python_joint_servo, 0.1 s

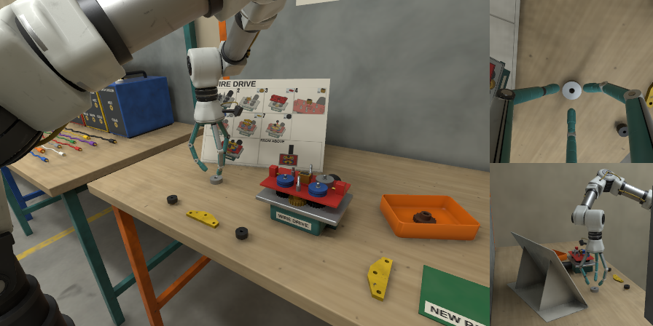R joints -52 146 46 102 -67 63 55, 517 -122 868, 0 -1 -100, -100 3 0, 47, tips 0 -30 200, 26 15 200, -26 15 199. Torso joints 269. Base. Camera -4 -593 1205, 74 52 -42, 55 -83 -5
arm.servo_j([-0.907, 2.557, 0.810, 1.784, -1.176, 1.097, 0.955])
arm.gripper.move(0.047)
arm.move_thumb(0.000, -0.030, 0.200)
arm.move_index(0.026, 0.015, 0.200)
arm.move_middle(-0.026, 0.015, 0.199)
torso.move(0.269)
base.move(0.000, 0.000, 0.000)

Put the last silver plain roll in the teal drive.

arm.servo_j([-0.913, 2.558, 0.808, 1.782, -1.178, 1.092, 0.953])
arm.move_middle(-0.025, 0.015, 0.199)
